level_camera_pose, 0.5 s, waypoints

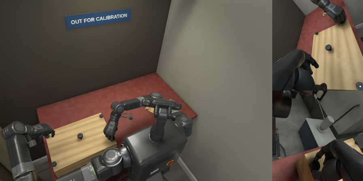R -67 1064 626, 0 100 0, -35 0 -94, 10, tips 10 29 124, 20 63 126, 7 44 69, -10 41 62, -21 41 56. L -418 923 515, 0 100 0, -59 0 -81, 28, tips 15 -17 124, 15 -77 126, 7 -43 74, -10 -40 66, -22 -39 60. Base. Camera 2026, 6 69 72, 100 -9 0
R483766406500600500465500406010t500500500i500500500m500500500r500500500l500500500 L395731379500600500441500419028t500500500i500500500m500500500r500500500l500500500 B500500500

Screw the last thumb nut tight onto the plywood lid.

R483766407500600500465500406017t507495500i494505500
